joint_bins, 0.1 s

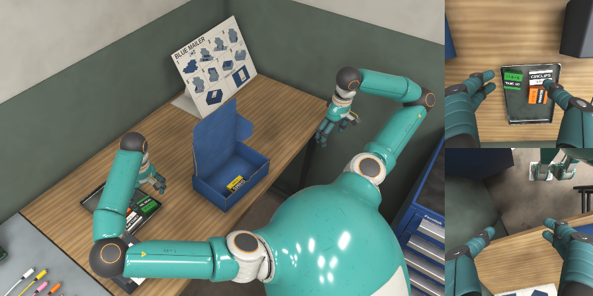R joints 136 108 -56 135 137 -110 -23, 276 -288 178, 1 0 -100, -2 100 0, 81, tips 0 -50 146, 12 48 147, -12 48 147. L joints 115 94 -62 109 110 -104 -33, 459 329 108, -1 0 -100, -20 98 0, 80, tips 0 49 145, 12 -48 146, -12 -47 147. Torso joints 342. Base. Camera -254 541 1053, 57 -40 -72, -58 -81 0

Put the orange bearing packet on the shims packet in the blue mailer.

128 128 128 128 128 128 128 164 128 128 128 128 128 128 128 128 128 124 125 127 111 121 128 112 163 128 128 128 128 128 128 128 128 128 128 128 128 128
